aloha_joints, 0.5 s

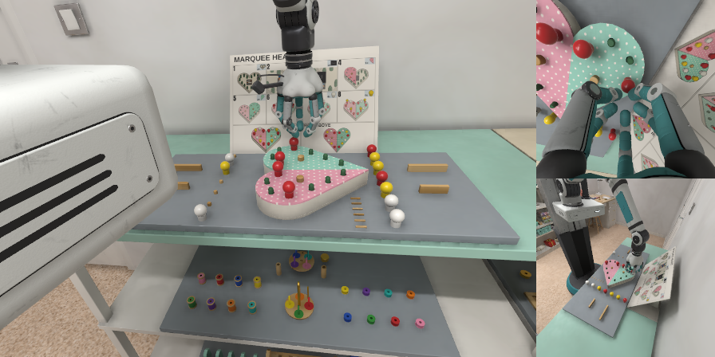R joints -1 56 82 0 43 14, 680 16 912, 1 -1 -100, 98 -21 1, 26, tips 0 -22 145, 19 -7 145, 12 16 145, -13 17 146, -21 -6 146. Torso joints 799. Base. Camera 58 -228 1179, 75 42 -52, 45 -89 -8
[-0.026, 0.969, 1.423, -0.009, 0.742, 0.243, 0.16, 0.000, -0.022, 0.145, 0.019, -0.007, 0.145, 0.012, 0.016, 0.145, -0.013, 0.017, 0.146, -0.021, -0.006, 0.146, 0.799, 0.000, 0.000, 0.000]

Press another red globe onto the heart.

[0.131, 1.127, 1.099, -0.006, 0.909, 0.084, 0.20, 0.000, -0.024, 0.147, 0.023, -0.008, 0.147, 0.014, 0.019, 0.147, -0.015, 0.019, 0.146, -0.022, -0.007, 0.146, 0.799, 0.000, 0.000, 0.000]
